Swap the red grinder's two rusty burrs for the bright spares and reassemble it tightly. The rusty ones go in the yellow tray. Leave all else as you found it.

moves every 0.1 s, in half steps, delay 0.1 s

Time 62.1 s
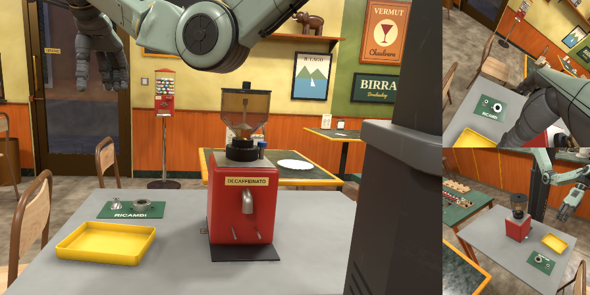C512 R429505437500600500513500599115t519487648i527625649m505626650r484626645e501484375

hold
Rt500498500i500503499m500501500
Rt500490496i500512494m500507496r500503498
Rt498481490i500522486m500517489r500510494
Rt500475483i500526480m500520485r500520487
Rt500479484m500519484r500522484
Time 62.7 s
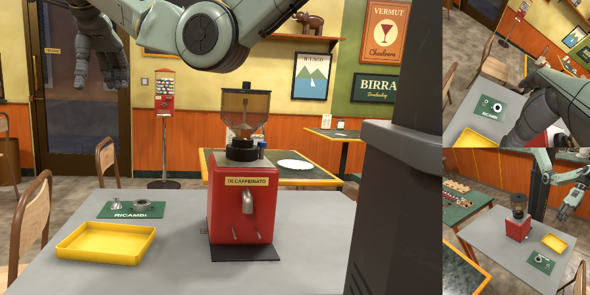C512 R429505437500600500513500599115t518469639i527644638m505640640r484636640e501484375

Rt501487487i500511487m500512489r500520483
Rt498494494i500504495m500510492
Rt500498497r500506494
Rt501500500m500501500r500500501
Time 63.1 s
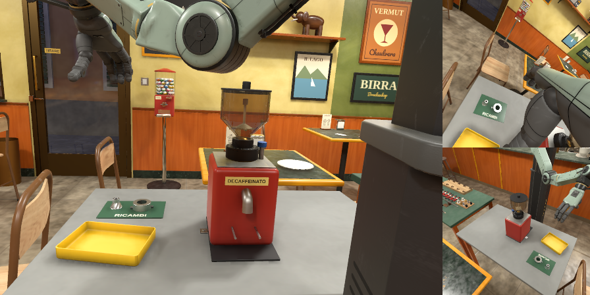C512 R429505437500600500513500599115t518456627i527655626m505655628r484655623e501484375

R502472499501496504500t501505503i500496504m500495505r500495505
R502428499501492510500t501507507i500493507m500491508r500491508
R514406504501490515500t500510509i500490509m500489509r500490509
R534412507499488515500t500511509i500489510m500494505r500495505
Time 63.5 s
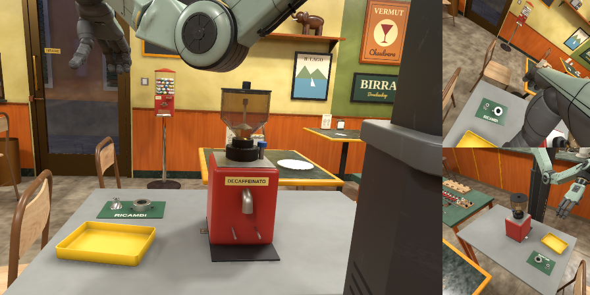C512 R429492438493600501508500600115t520463632i527649633m505647635r484648631e500483377

R555438513499488515500t500504504i500495505m500495504r500495504
R567462517500488513500t500501501i500495504m500497503r500496503
R581482521499488511500t500499500
R592494524498490513500t500501500
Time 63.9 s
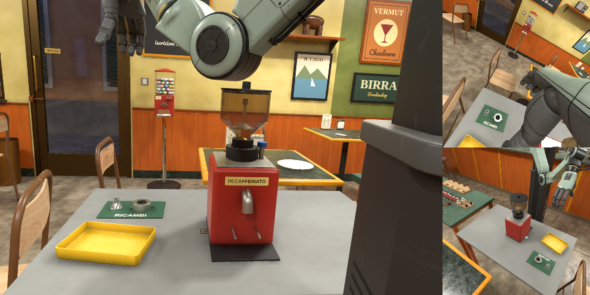C512 R443482441483599500498500600115t520468637i527641639m505642640r484642635e509489381

R602498527498490513500t500502500
R606500527498488513500t500503501
R606500527498488513500i500497501m500498500
R606500527498490513500i500499500m500499500
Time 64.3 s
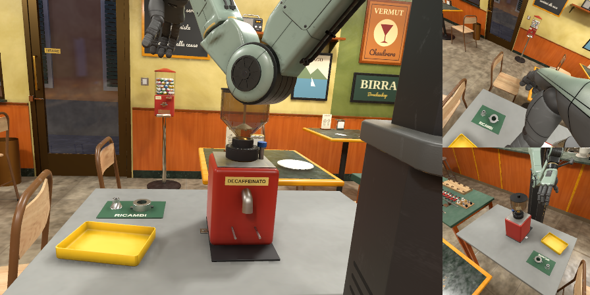C512 R465482447472596497489500599115t520471638i527640640m505641640r484642636e526498385

R606500527498490513500t500501500i500501500
R604500528496488514500i500502499m500501500
R603500529496488512500i500501500
R602500527496490512500
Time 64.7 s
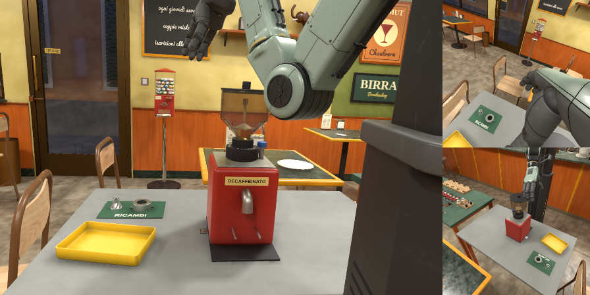C512 R488482452462592492480500598115t520472638i527640639m505641640r484642636e543503389

R599500525496490512500
R600500527496490512500
R600500527496490512500
R602500527496488514500
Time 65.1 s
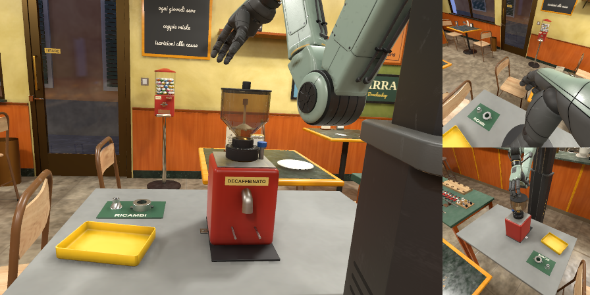C512 R510481458454588486472501596115t520472638i527640640m505641640r484642636e559505392

R604500528496490514500
R604500528497492510500
R603500529496492508500
R603500529495492510500
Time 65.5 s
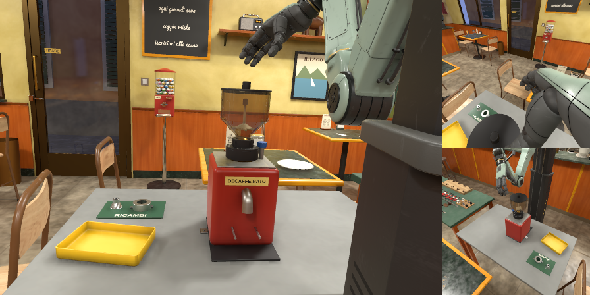C512 R533481464448583481465500594115t520472638i527640640m505641640r484642636e574504395

R602500527495492510500
R599502525496492508500
R593506526496492508500
R582514523498494507500
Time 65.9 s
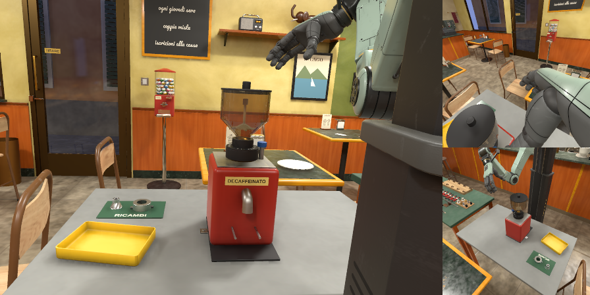C512 R552481468444579475460500592115t520472638i527640640m505641640r484642636e583501398

R565536518497496505500
R539568510
R518572504
R504540501
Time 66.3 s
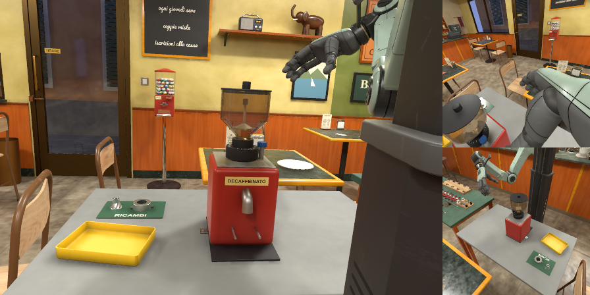C512 R565493472441576472457500590115t520472638i527640640m505641640r484642636e590502396

R500510500
hold
R500500500500498500500
hold
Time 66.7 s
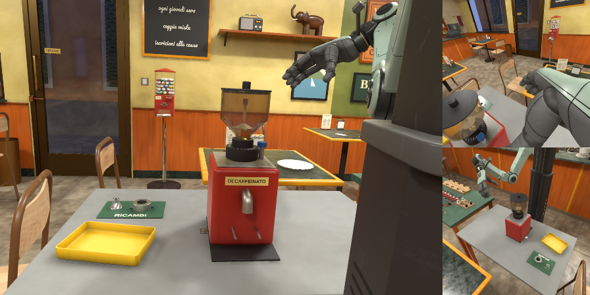C512 R565495472442577472457500590115t520472638i527640640m505641640r484642636e589502395

hold
R482518489491502518500
R463538479482502535500
R456546475479500543500
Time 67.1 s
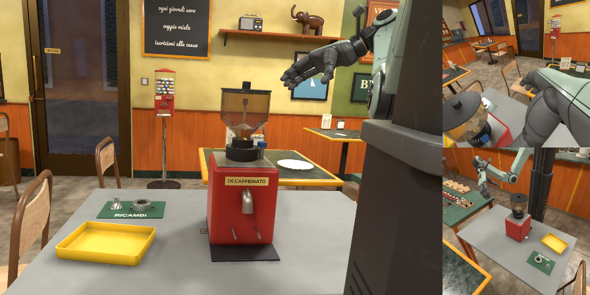C512 R560498469432566468457500590115t520472638i527640640m505641640r484642636e588504391

R456544477479500543500
R456546477479500543500
R454546476481500542500
R454542476481502538500
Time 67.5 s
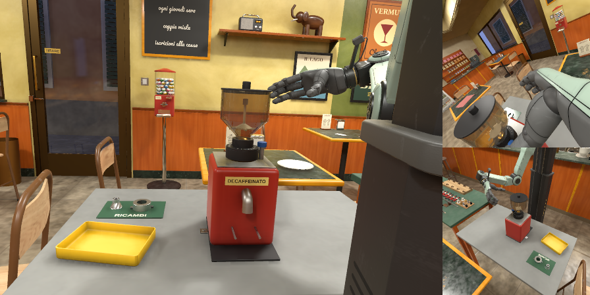C512 R551506464417539460456500590115t520472638i527640640m505641640r484642636e585508384

R453536474484502533500
R448530471486500528500
R441524469489500523500
R437516471494500515500
